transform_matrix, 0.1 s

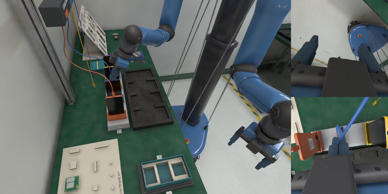R 544 -122 224, 42 -20 -89, -42 -91 0, 5. L 346 460 182, 0 0 -100, 0 -100 0, 94. Base. Camera 778 426 713, -42 -53 -73, -80 60 3
right matrix: 0.806 -0.421 0.415 0.544 -0.373 -0.907 -0.196 -0.122 0.459 0.003 -0.888 0.224; gripper: 0.005
left matrix: 1.000 0.001 0.001 0.346 0.001 -1.000 0.000 0.460 0.001 0.000 -1.000 0.182; gripper: 0.094
base: 0.000 0.000 0.000

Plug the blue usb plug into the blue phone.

right matrix: 0.806 -0.421 0.417 0.543 -0.372 -0.907 -0.196 -0.122 0.461 0.003 -0.887 0.224; gripper: 0.029
left matrix: 1.000 0.001 0.002 0.345 0.001 -1.000 0.000 0.460 0.002 0.000 -1.000 0.182
